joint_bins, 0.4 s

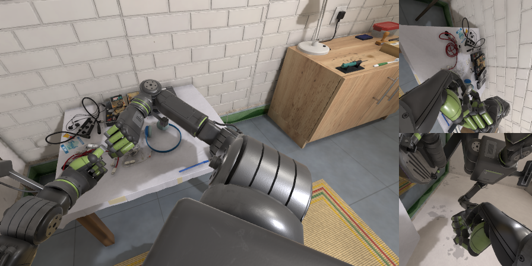R joints 17 46 6 86 127 -103 -139, 416 -288 174, 51 77 -39, -75 61 23, 2, tips 18 33 106, 19 56 108, 7 43 69, -10 39 62, -21 39 55. L joints 54 -1 -74 89 38 -37 147, 422 -295 189, -13 -99 5, -68 13 72, 2, tips 18 -34 106, 20 -56 108, 6 -45 62, -10 -43 56, -22 -42 51. Torso joints 9. Camera 53 -76 584, 28 -65 -70, -92 -40 0

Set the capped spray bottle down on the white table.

128 128 128 128 128 128 128 27 128 126 128 127 134 128 128 128 129 128 129 130 128 128 131 128 128 128 128 128 128 128 0 129 128 128 128 128 128 128 128 128 128 128 128 128 128 128 128
